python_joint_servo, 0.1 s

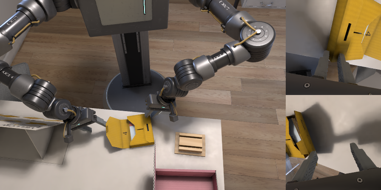R joints 95 39 -109 105 -50 12 -25, 514 -169 52, -1 44 -90, 3 -90 -44, 70. L joints 91 27 -106 110 -48 -2 -6, 479 54 37, 3 -46 -89, 4 -89 46, 19. Torso joints 670. Base. Camera 902 29 905, -52 0 -86, 10 99 -5
right.servo_j([1.664, 0.685, -1.905, 1.826, -0.874, 0.204, -0.429])
right.gripper.move(0.070)
left.servo_j([1.583, 0.469, -1.847, 1.926, -0.835, -0.042, -0.110])
left.gripper.move(0.019)
torso.move(0.670)
base.move(0.000, 0.000, 0.000)

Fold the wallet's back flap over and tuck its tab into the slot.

right.servo_j([1.637, 0.666, -1.884, 1.824, -0.846, 0.194, -0.413])
left.servo_j([1.579, 0.461, -1.853, 1.917, -0.839, -0.044, -0.112])
